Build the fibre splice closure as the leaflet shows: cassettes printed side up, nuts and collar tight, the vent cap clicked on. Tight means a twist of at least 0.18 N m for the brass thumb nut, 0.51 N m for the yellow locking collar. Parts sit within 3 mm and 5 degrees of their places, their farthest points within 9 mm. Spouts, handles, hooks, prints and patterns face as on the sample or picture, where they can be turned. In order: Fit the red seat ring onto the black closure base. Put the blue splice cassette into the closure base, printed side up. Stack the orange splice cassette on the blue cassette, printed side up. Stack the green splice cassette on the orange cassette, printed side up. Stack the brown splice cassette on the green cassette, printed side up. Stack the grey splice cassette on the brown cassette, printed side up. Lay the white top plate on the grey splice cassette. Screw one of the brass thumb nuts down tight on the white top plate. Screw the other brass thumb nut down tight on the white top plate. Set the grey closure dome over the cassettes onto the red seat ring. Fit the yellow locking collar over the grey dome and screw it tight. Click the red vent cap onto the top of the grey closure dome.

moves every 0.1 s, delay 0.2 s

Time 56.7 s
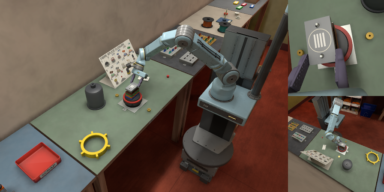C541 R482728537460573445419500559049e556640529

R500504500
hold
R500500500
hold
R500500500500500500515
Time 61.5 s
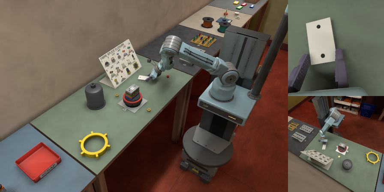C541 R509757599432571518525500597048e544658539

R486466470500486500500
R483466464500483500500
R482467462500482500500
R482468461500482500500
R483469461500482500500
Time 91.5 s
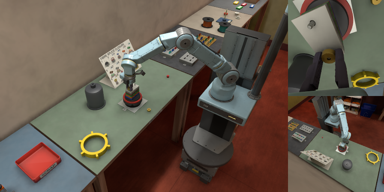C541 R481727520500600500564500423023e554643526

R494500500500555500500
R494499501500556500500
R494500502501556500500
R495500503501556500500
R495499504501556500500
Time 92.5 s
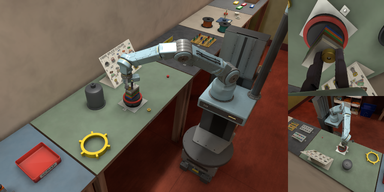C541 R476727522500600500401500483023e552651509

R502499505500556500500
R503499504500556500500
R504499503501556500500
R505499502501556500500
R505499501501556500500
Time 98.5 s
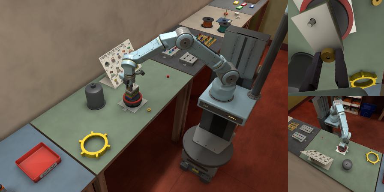C541 R481727520500600499574499433024e554642529

R500500500500500500514
hold
hold
hold
R500500501
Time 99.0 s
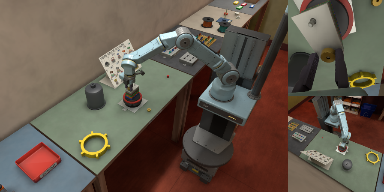C541 R481727520500600499575499433038e554642529

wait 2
R501495499
R503488498500499500500
R504477497500496500500
R506471497500492500500
R517480494500487500500
R530493490500484500500
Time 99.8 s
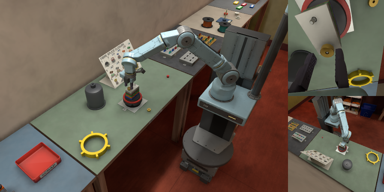C541 R482720519500600499577500437038e558638529

R539503487500482500500
R541509487500482500500
R539515488500483500500
R535519488500483500500
R529525491501482500500
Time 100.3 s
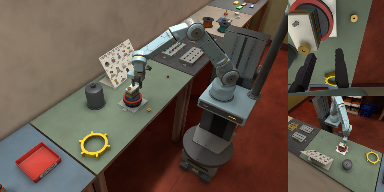C541 R500719514500600499593500463038e570627529

R523531493501482499500
R516536495500483499500
R511538496500483500500
R508539498500484500500
R505536498500486500500
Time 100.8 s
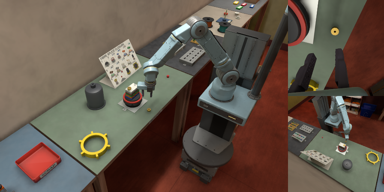C541 R512733510500600500600500492038e569628529

R502527500500490500500
R500517500500494500500
R499508500
R499502500499499500500
hold
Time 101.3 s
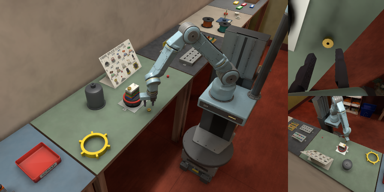C541 R515750509501600501599499514038e561635528

hold
R501506500
R501512500
R500519500
R500522501
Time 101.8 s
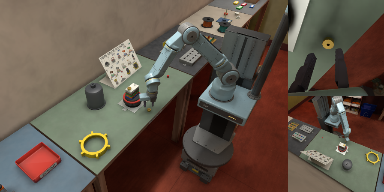C541 R515752509501600500599500515038e559637528

R499518500
R497511499500500501462
R497505499
R498501500
hold
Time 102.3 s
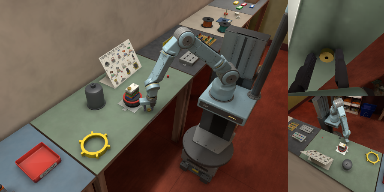C541 R514760509500600500599500515037e555641527

hold
hold
hold
R500494500501499500500
R500487500501498500500
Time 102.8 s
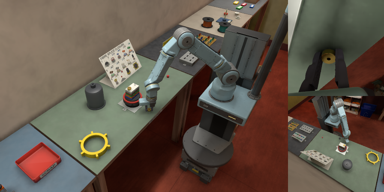C541 R514760509500600500599500515024e555642527

R499476501500496500500
R497466503500494500500
R494457506500492500500
R491455510500491499500
R486456516500490499500
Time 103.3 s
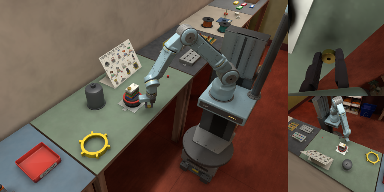C541 R513751509500600500598500521024e560636529

R482459520500489500500
R479464524500489500500
R475467527500489500500
R473471530500489500500
R472475530500488500500
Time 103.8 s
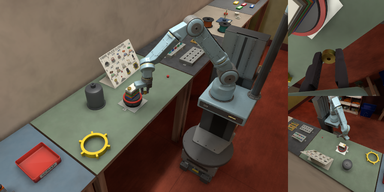C541 R505728518500600501592500539024e568628538

R474483529500488499500
R477490525500489499500
R485499517500491500500
R493506508500494501500
hold
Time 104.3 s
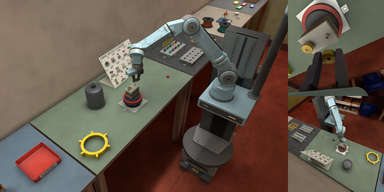C541 R490716535500600500580499560024e563633548

R500502500
hold
hold
hold
R500502500
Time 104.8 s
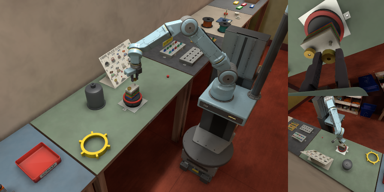C541 R489718536500600500578500562024e563634548

R500504500
R500505500
R500504500
R500505500
R500505500
R500505500
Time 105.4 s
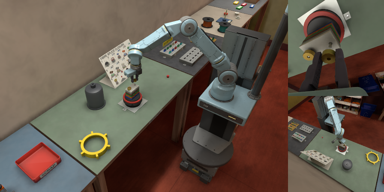C541 R489720536500600500578500562024e562634549

R500505500
R500506500
R500505500
R500505500
R500505500
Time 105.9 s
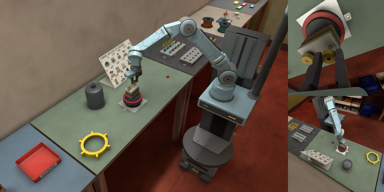C541 R489723536500600500578500562024e561635549

R500505500
R500505500
R500505500
R500505500
R500504501
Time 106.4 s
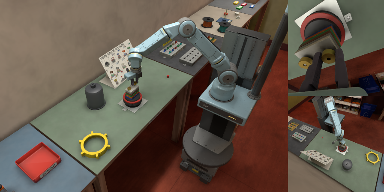C541 R489726536500600500578500562024e560636549

R500504501
hold
hold
R500500500
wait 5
R501500500500512500500
R501500499500525500500
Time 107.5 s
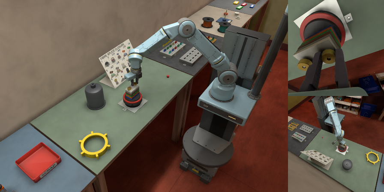C541 R489726536500600500578500562024e560637549

R502500497500539500500
R502500496501550500500
R501500495501555500500
R500500495500556500500
R498500495500556500500
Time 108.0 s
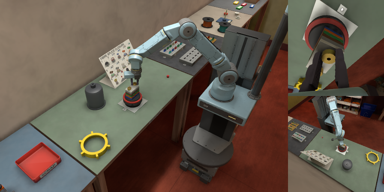C541 R490726534500600500600500503024e560635543

R497500496501556500500
R496500496501556500500
R495500497501556500500
R495500498501556500500
R494500499501556500500
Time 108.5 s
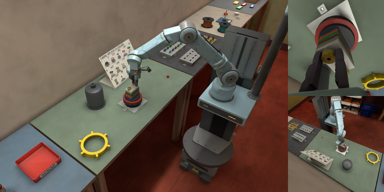C541 R489727531500600500552500415024e560636533

R494500501501556500500
R494500502501556500500
R495500503501556500500
R495500504501555500500
R496500505501555500500
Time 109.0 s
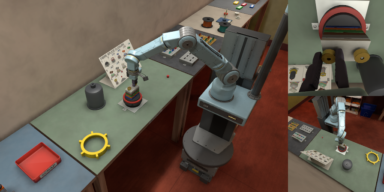C541 R486727531500600499451500413024e558639523

R497500506501556500500
R498500506501556500500
R500500506501556500500
R501500506501556500500
R502499506500555500500
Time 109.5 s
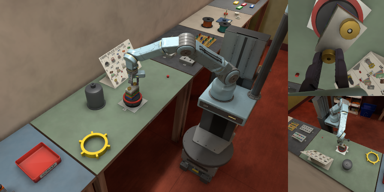C541 R484727533500600499400500498024e556644513

R503499506500556500500
R504499505500556500500
R505499504500556500500
R506499503501556500500
R506499502501555500500
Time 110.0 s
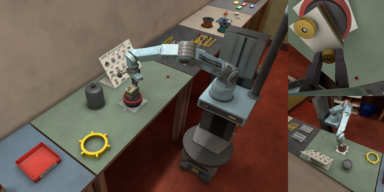C541 R486727536500600500458500591024e555651502

R506499500501556500500
R506499499501556500500
R506499498501553500500
R504499498501544500500
R503499498501532500500
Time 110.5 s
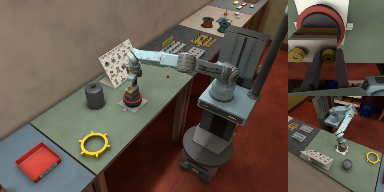C541 R489727537500600500556500583024e555661491

R502499499501517500500
hold
hold
R501499501500500500511
R502499502500498500500
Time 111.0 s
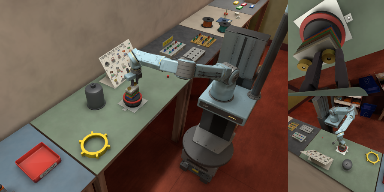C541 R489727536500600500578500562024e554665488

R502500503500488500500
R500501504500476499500
R496500504500461499500
R493500504500450500500
R492500502500446500500
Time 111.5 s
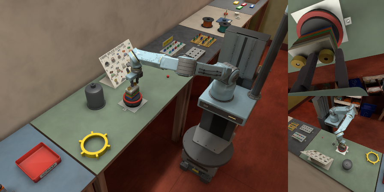C541 R489727538500600500552500585035e555660492

R492500500500444500500
R492499499500444500500
R493499498499444500500
R493500496499445499500
R494500494500444499500
